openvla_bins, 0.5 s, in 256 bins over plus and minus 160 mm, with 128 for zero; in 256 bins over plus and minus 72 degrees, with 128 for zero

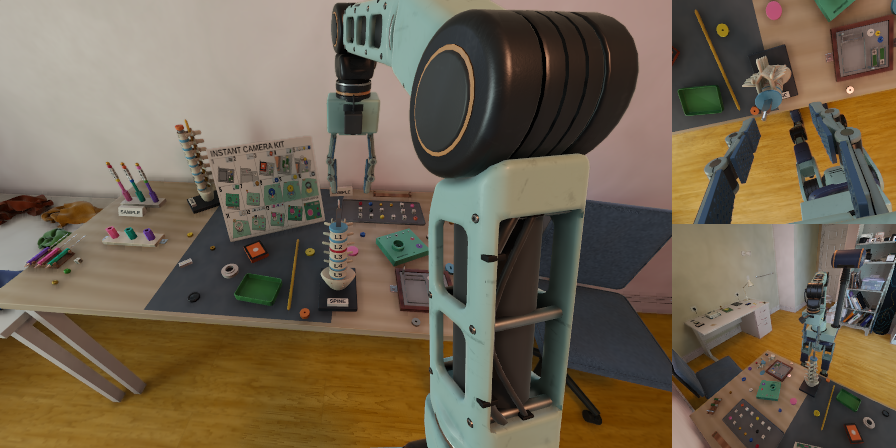R 33 -93 596, 1 78 63, 100 1 -3, 60. Base. Camera 703, 0 -78 -63

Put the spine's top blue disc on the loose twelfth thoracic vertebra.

110 173 163 128 127 128 112 128 128 128
